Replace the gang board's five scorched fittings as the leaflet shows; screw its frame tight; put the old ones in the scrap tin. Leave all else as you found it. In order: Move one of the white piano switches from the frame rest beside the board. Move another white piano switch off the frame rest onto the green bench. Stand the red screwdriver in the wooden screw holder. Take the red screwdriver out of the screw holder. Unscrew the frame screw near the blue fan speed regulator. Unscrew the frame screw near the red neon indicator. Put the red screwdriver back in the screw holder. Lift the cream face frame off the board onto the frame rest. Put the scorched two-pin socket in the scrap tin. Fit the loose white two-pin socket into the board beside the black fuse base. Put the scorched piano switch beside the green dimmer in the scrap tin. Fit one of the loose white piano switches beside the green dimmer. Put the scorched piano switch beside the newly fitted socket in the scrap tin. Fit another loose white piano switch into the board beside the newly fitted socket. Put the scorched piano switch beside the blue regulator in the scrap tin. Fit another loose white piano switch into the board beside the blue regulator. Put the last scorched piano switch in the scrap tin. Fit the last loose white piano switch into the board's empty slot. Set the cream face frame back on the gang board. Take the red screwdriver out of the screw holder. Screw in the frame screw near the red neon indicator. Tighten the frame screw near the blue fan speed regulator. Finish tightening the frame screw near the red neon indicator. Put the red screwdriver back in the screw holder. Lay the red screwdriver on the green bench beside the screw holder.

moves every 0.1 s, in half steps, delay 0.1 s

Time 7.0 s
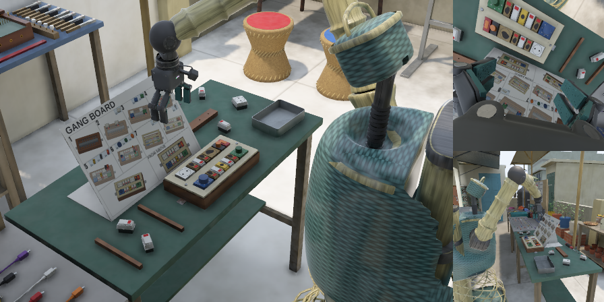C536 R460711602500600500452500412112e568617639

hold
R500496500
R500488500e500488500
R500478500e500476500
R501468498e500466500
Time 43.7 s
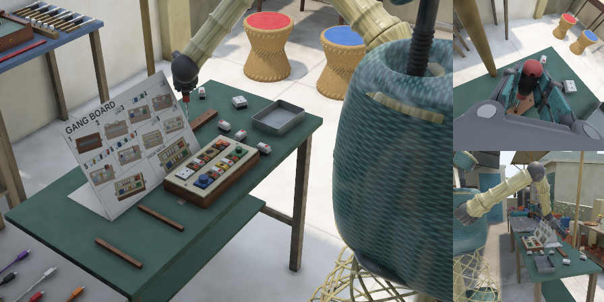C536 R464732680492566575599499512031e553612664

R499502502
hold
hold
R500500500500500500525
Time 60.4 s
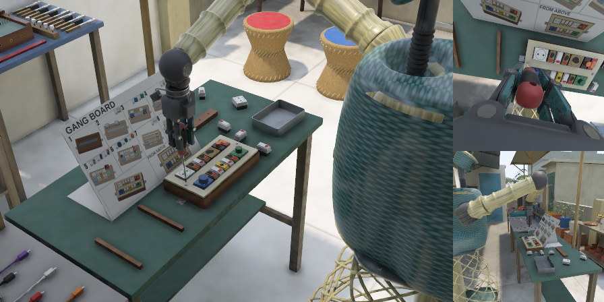C536 R468721579500600500575500566030e544624664

R502498501500604500500e505462479
R503498502500604500500e506462477
R504500501500604500500e506460475
R504498501500604500500e505458472
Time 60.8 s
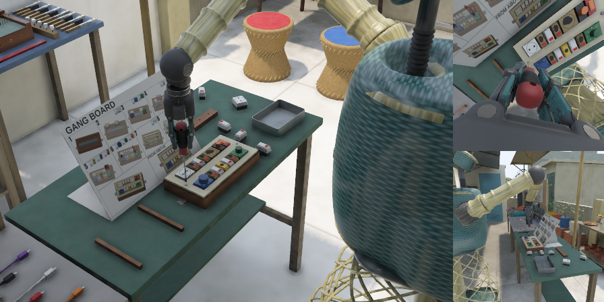C536 R468721580500600499600500494030e545616659

R503498500501604498500
R504498498501604498500e503452461
R504498498502604501500e504454459
R504500498502604501500
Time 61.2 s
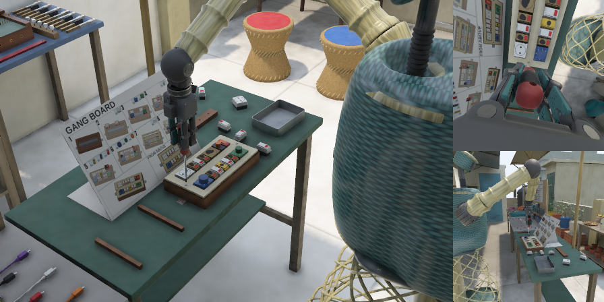C536 R469721580500600500566500425030e546606652

R502500497500604500500e503450451
R502498494500604500500
R502498494500604500500e503452441
R501498496500604500500
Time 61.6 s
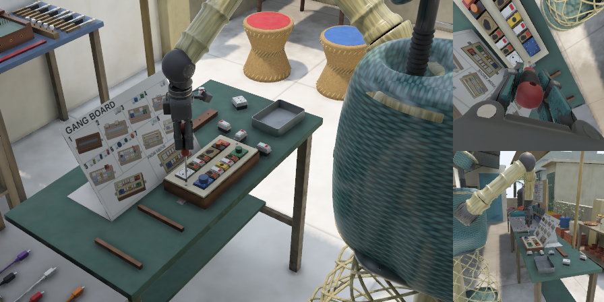C536 R469721579500600500493500400030e547595641

R501500496500604500500e501454430
R499500494501604498500
R499500494501604498500e499458421
R498498496502604501500
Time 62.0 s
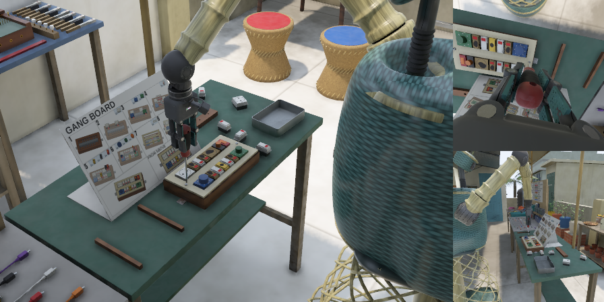C536 R469721578500600500425500434030e547585626

R497498498502602501500e502466418
R497498498500602500500
R495500497500604500500e500476417
R496500499500604500500
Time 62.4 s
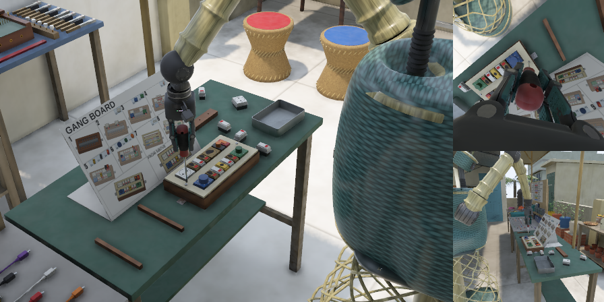C536 R468721578500600500400500506030e547577608

R496500499502604501500
R497498500503604500500e498488413
R497498500501596498500
R498500503500560500500
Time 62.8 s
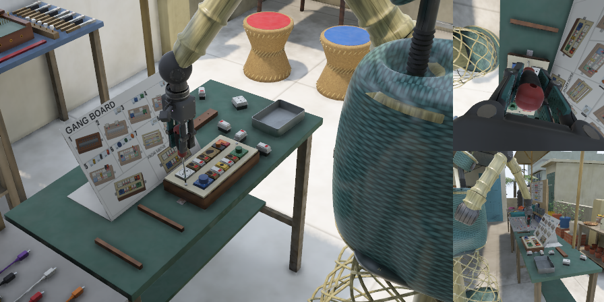C536 R467721578500600500434500575030e547573589

hold
hold
R501498498
R500498497500500500500
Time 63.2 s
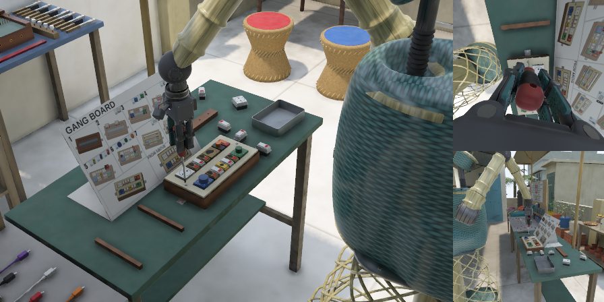C536 R467721578500600500448500585030e546573583

hold
R502500501
R503504502
R503508502
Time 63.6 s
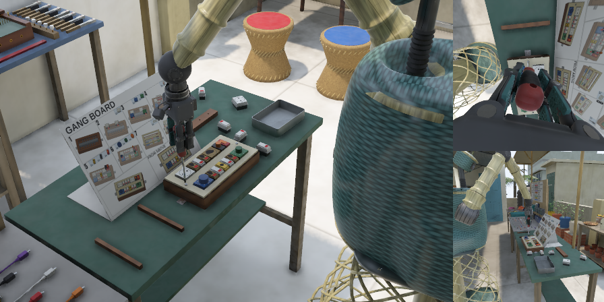C536 R467721578500600500448500585030e547573583

R502512501
R500512500
hold
hold
R500506500500456500500
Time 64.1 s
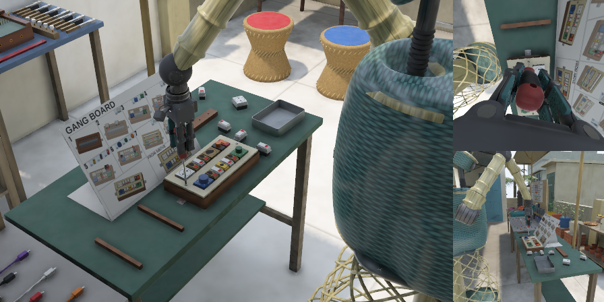C536 R468723578500600500448500585030e545574583

R501506498500412500500e497510574
R502506501498396499500
R502504504498396499500
R503504502498396499500e498524596
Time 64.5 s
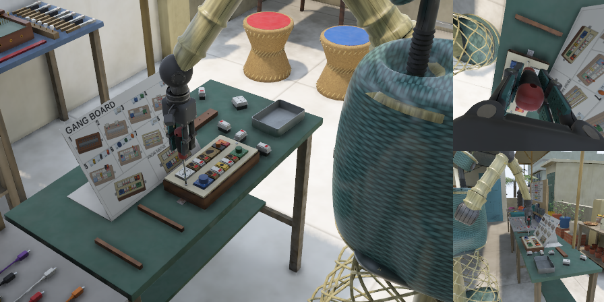C536 R468723578500600501413499549030e545575594

R502502501498394499500
R502502501498394499500
R502502501497396498500e497540598
R502502501498396499500
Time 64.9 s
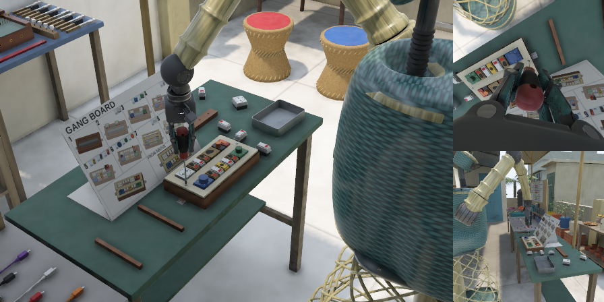C536 R468723578499600501404500473030e546580612

R502502504500396497500e496550593
R500502503500396497500
R500502503500394497500
R499502504500394497500e495554573
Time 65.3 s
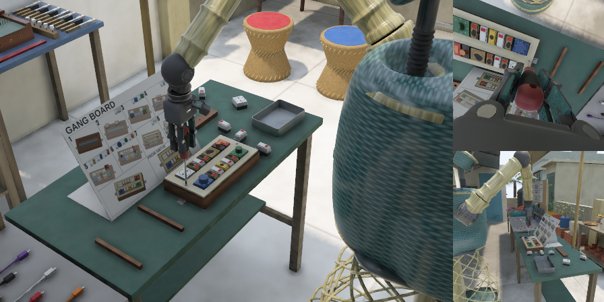C536 R468723578499600500451500413030e545589631

R500500503501396498500
R499500504501396498500e496554561
R499500504501396498500
R498500503500396500500e495552548
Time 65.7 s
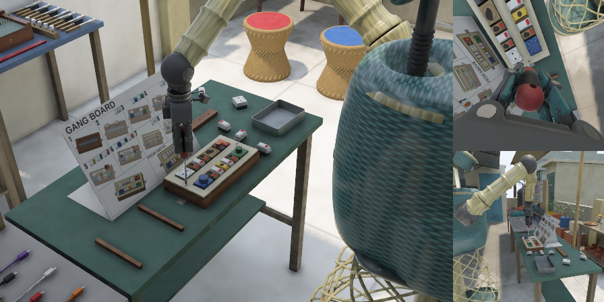C536 R468723578500600500527500404030e545600645

R499500502502396501500e494548543
R500500500502396501500
R500500500502396501500e495544531
R500500500502396501500
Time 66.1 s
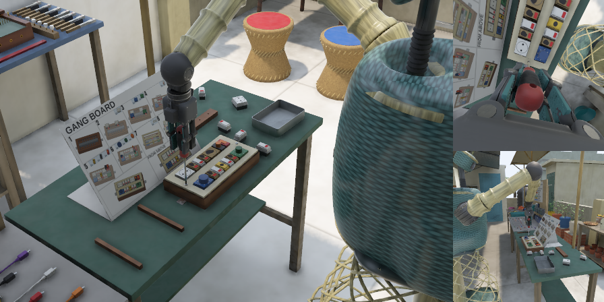C536 R468724579500600499587500451030e544610654

R500500500500396500500e496544529
R498500499500396500500
R501498498500402500500e498538523
R501490498500440500500
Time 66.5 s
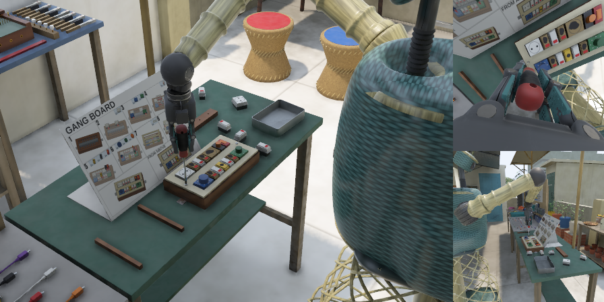C536 R468724579500600500596500527030e543619660

R500482500498486499500
R500486500498540499500
R500494500500582500500e502468480
R501498498500602500500
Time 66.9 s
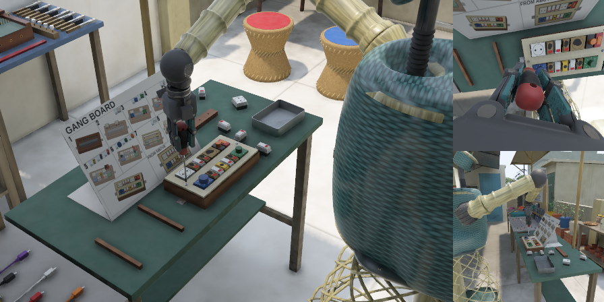C536 R468721579500600499592500540030e544620661

R500500500500604500500e502460472
R500498500500604500500e502460472
R500498500500604500500
R500500500501604498500e504454463
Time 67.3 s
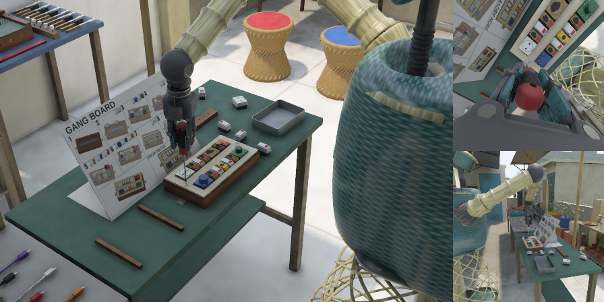C536 R468721579500600500594500465030e545611656

R500498500501604498500
R500498500500604500500e504454456
R500498500502604501500
R503500500502604501500e504452449
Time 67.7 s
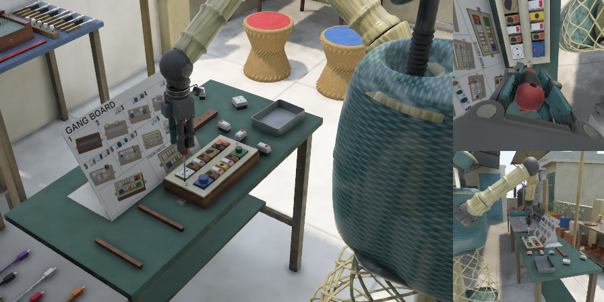C536 R468721579500600500541500409030e546601647

R501498498500604500500
R501500498500604500500
R500500500500604500500e504452432
R501498498501604498500
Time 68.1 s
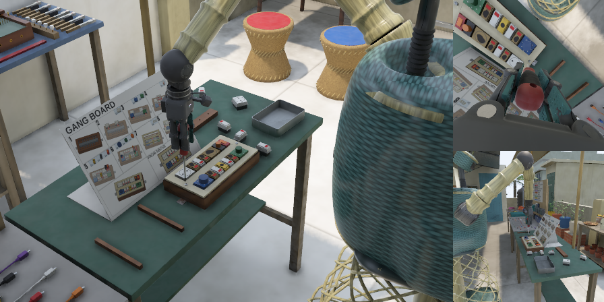C536 R468721579500600500464500407030e546590634

R501498498501604498500e503458426
R501498498502602501500
R501500498502602501500e503464419
R500500497500604500500
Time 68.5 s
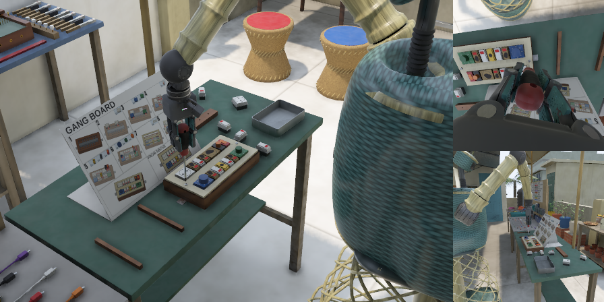C536 R468721579500600500409500459030e547581618

R500500497500604500500
R501500498500604500500e501476415
R500498497500604500500
R498498499501602498500e499486414
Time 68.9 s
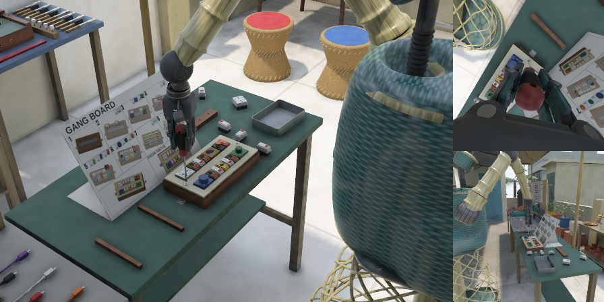C536 R468721578500600500407500536030e547575599

R498500499503596500500
R500500500502560501500
R503500500500520500500
Re500500507
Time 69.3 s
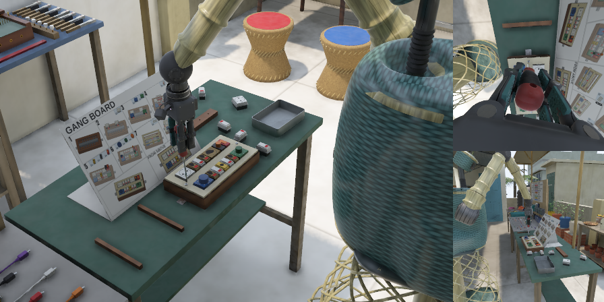C536 R468721578500600500447500585030e547573583

R499500502500500500500
hold
hold
R498500496
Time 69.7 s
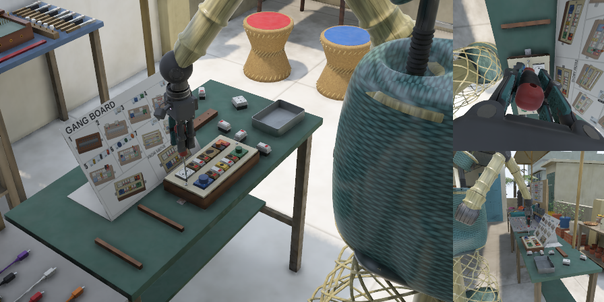C536 R468721578500600500448500586030e547573583

R495504497
R496510495
R500514497
R501510498
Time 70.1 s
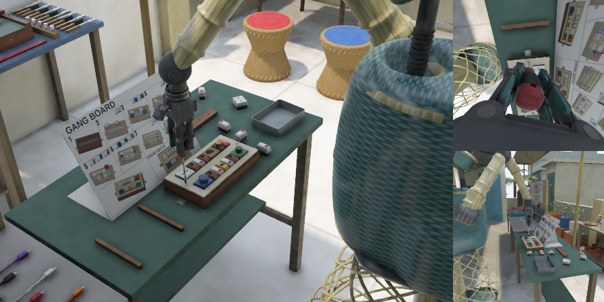C536 R467722578500600500448500585030e546573582

hold
R500504500
hold
R500504500498492499500
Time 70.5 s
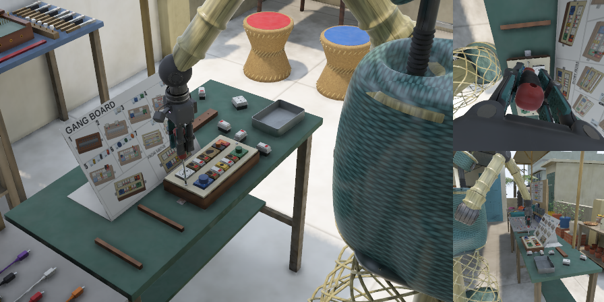C536 R467723578500600501448499585030e545574582

R503504500498454499500e498506548
R504506501497412500500
R505506503497392500500e500516600
R505504503497388500500
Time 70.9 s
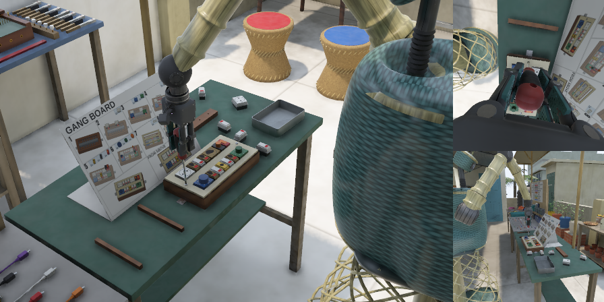C536 R468723577500600501423499564030e545574589

R505504503498388499500e497526605
R503504502498388499500
R502504504497386498500
R502504504498386496500e497548605
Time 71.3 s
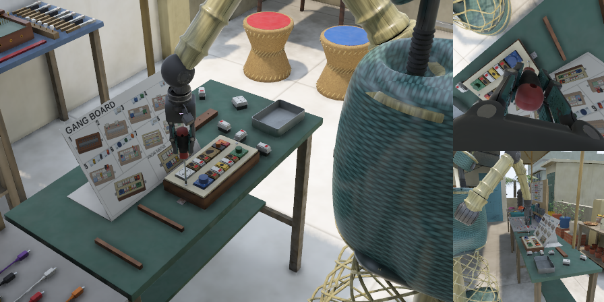C536 R468723578499600501401499486030e546578609

R504504505500388497500
R503504507498388499500e498554594
R501504506500388497500e495558590
R499502504501388498500
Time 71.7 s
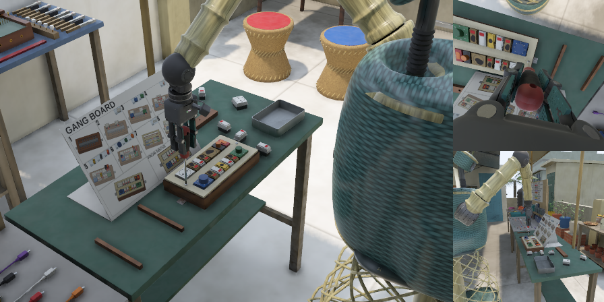C536 R469723578499600500445499417030e546588629

R499502504501388498500e494558571
R499502504501388498500
R499502504501388498500e494558557
R498502503501388498500
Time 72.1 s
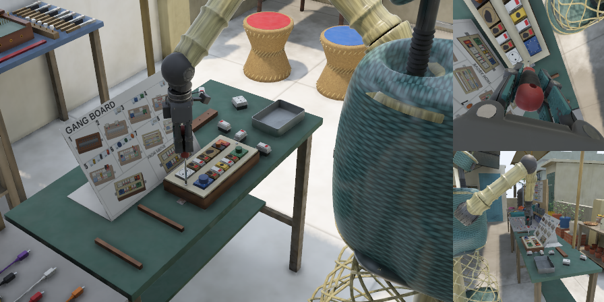C536 R469723579499600500525500403030e545600645

R498502503500388500500e495554545
R497502500502388501500e494552543
R498502499502390501500
R498502499500394500500e495546531
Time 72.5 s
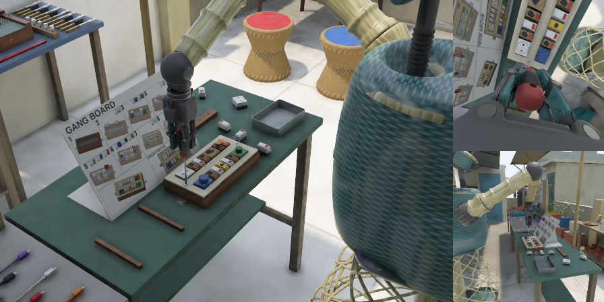C536 R468724579500600500589500454030e544611655

R500500500500394500500
R500500500498394499500e498546530
R501500498498394499500
R503502500498394499500e498542523
